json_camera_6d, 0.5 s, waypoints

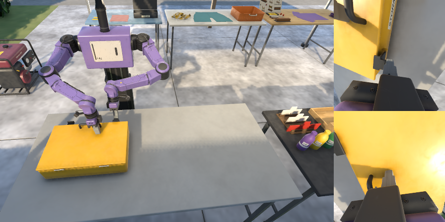R -416 126 1106, 4 81 59, 11 58 -80, 0. L -333 45 1213, 1 89 45, -11 -45 89, 0. Base. Camera 999, 3 -71 -70
{"right": {"position": [-0.416, 0.126, 1.106], "rotation": [0.993, -0.100, 0.061, 0.108, 0.584, -0.804], "gripper": 0.000}, "left": {"position": [-0.333, 0.045, 1.213], "rotation": [-0.994, 0.057, -0.097, -0.112, -0.448, 0.887], "gripper": 0.000}, "base": [0.000, 0.000, 0.000]}

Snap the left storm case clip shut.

{"right": {"position": [-0.415, 0.135, 1.114], "rotation": [0.993, -0.106, 0.054, 0.107, 0.591, -0.800], "gripper": 0.000}, "left": {"position": [-0.332, 0.049, 1.203], "rotation": [-0.994, 0.055, -0.097, -0.111, -0.502, 0.857], "gripper": 0.000}, "base": [0.000, 0.000, 0.000]}
